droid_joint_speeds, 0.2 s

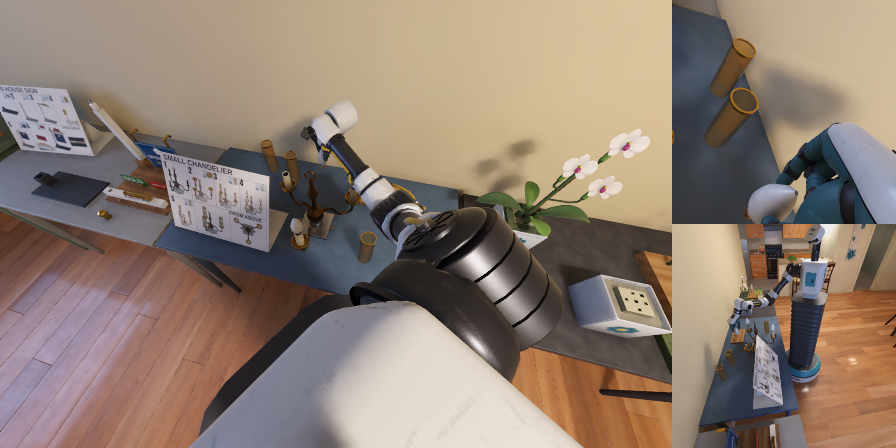R joints 25 32 80 24 -70 10, 549 -481 980, 0 0 -100, 96 -26 0, 15, tips 15 26 124, 16 68 125, 6 45 63, -10 42 56, -22 41 52. Torso joints 458. Base. Head -44 57. Camera 41 -54 1547, 39 -37 -84, -70 -72 0

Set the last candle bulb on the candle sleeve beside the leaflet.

[0.36, -0.53, -0.02, -0.56, -0.30, 0.03, 1.00, 0.000, 0.000, 0.000, 0.000, 0.000, 0.000, 0.000, 0.000, 0.000, 0.000, 0.000, 0.000, 0.000, 0.000, 0.000, 0.000, 0.000, 0.000, 0.00, 0.00, 0.00]
